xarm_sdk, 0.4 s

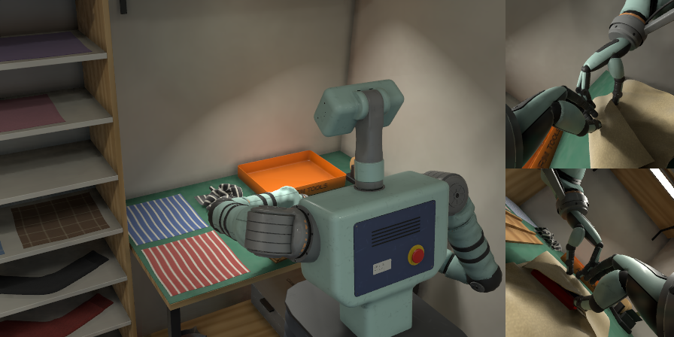R 446 -246 47, 67 5 -74, 74 6 67, 33, tips 13 16 105, 17 60 106, 3 63 106. L 472 -216 49, 3 -42 -91, -8 90 -42, 5, tips 13 -31 105, 17 -47 105, 3 -49 105. Base. Camera -789 782 1013, 78 -44 -44, -48 -87 2
right.set_servo_cartesian([446.4, -246.3, 46.8, 138.1, 0.3, 94.6])
right.set_gripper_position(350)
right.move_thumb(12.7, 15.8, 104.9)
right.move_index(17.3, 59.8, 105.8)
right.move_middle(3.3, 63.4, 105.8)
left.set_servo_cartesian([472.2, -216.5, 48.9, -154.9, -0.1, -175.3])
left.set_gripper_position(55)
left.move_thumb(12.9, -30.5, 104.5)
left.move_index(17.2, -47.5, 104.7)
left.move_middle(3.4, -49.2, 105.2)
base.move(0.0, 0.0, 0.0)

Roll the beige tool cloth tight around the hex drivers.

right.set_servo_cartesian([447.2, -245.5, 47.1, 138.1, 0.2, 94.7])
right.set_gripper_position(511)
right.move_thumb(12.7, 10.9, 104.6)
right.move_index(17.9, 74.7, 104.4)
right.move_middle(3.2, 68.3, 105.3)
left.set_servo_cartesian([471.2, -217.3, 47.2, -154.9, -0.1, -175.4])
left.set_gripper_position(133)
left.move_thumb(11.9, -24.5, 105.5)
left.move_index(18.2, -50.4, 105.7)
left.move_middle(3.4, -49.3, 105.1)
